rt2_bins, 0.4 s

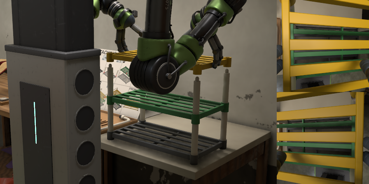R 386 -134 340, 29 28 -91, 9 -96 -27, 110, tips 0 -64 146, 12 63 147, -12 63 147. L 383 139 340, 30 -28 -91, -8 -96 27, 111, tips 0 64 146, 12 -63 147, -12 -63 147. Base. Camera -827 -894 541, 75 63 -22, 65 -76 1

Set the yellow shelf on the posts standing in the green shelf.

0 129 128 121 128 128 128 63 128 128 128 128 128 128 128 127 128 128 128 121 128 128 128 62 128 128 128 128 128 128 128 129 128 128 128 128
